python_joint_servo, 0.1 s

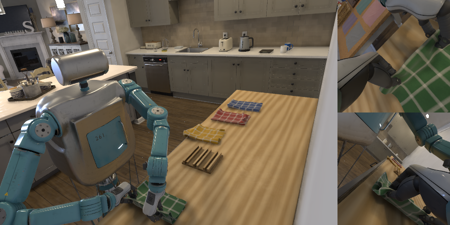R joints 21 49 -40 114 100 -52 -65, 331 -101 911, 0 43 -90, 1 90 43, 1, tips 12 36 125, 19 51 126, 5 53 126. L joints 80 -13 -91 44 85 -69 -34, 479 -100 909, 0 38 -92, 1 92 38, 0, tips 15 -35 125, 20 -50 125, 5 -51 126. Torso joints 356. Base. Camera 913 -517 1616, -56 71 -43, 81 57 -11
right.servo_j([0.362, 0.859, -0.701, 1.990, 1.752, -0.913, -1.132])
right.gripper.move(0.001)
right.move_thumb(0.012, 0.036, 0.125)
right.move_index(0.019, 0.051, 0.126)
right.move_middle(0.005, 0.053, 0.126)
left.servo_j([1.390, -0.235, -1.586, 0.773, 1.491, -1.205, -0.587])
left.gripper.move(0.000)
left.move_thumb(0.015, -0.035, 0.125)
left.move_index(0.020, -0.050, 0.125)
left.move_middle(0.005, -0.051, 0.126)
torso.move(0.356)
base.move(0.000, 0.000, 0.000)

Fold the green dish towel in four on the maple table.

right.servo_j([0.325, 0.861, -0.688, 1.937, 1.790, -0.919, -1.223])
right.gripper.move(0.000)
right.move_thumb(0.017, 0.056, 0.117)
right.move_index(0.020, 0.039, 0.120)
right.move_middle(0.005, 0.046, 0.123)
left.servo_j([1.352, -0.314, -1.590, 0.637, 1.479, -1.178, -0.653])
left.move_thumb(0.017, -0.057, 0.117)
left.move_index(0.020, -0.038, 0.120)
left.move_middle(0.005, -0.044, 0.122)
